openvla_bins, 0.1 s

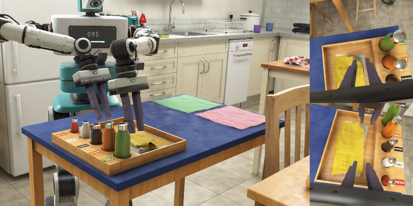R -182 43 1335, 30 95 -11, -73 16 -67, 28. L -60 82 1211, 17 98 5, -73 16 -67, 27. Base. Camera 480, 3 -96 -26

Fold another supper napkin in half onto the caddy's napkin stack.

128 123 127 128 128 128 55 129 123 127 128 128 128 54 128 128 128
